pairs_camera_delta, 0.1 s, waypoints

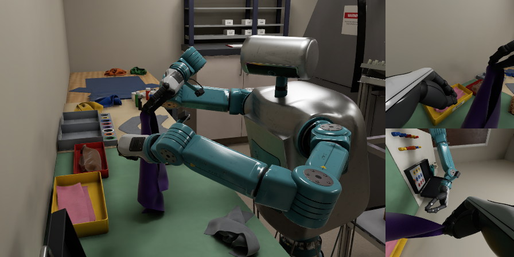R -120 -52 1043, -70 71 -3, 7 3 -100, 0, tips 13 39 125, 21 48 125, 4 50 127. L -142 65 972, -5 34 94, 98 18 -2, 0, tips 15 -42 124, 21 -52 126, 4 -50 125. Base. Camera 589, 0 -95 -31

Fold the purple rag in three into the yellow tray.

R: position x=+0 y=-1 z=+0 grip=+1 thumb thumb_x=+4 thumb_y=+23 thumb_z=-9 index index_x=-1 index_y=-13 index_z=-6 middle middle_x=+0 middle_y=-10 middle_z=-5 | L: position x=+8 y=-1 z=+4 rotation rx=+2.2 ry=-3.5 rz=-1.6 thumb thumb_x=+0 thumb_y=-2 thumb_z=-1 index index_x=+0 index_y=+1 index_z=-1 middle middle_x=+0 middle_y=+0 middle_z=+0 | base forward=+0 left=+0 turn_left=+0.0
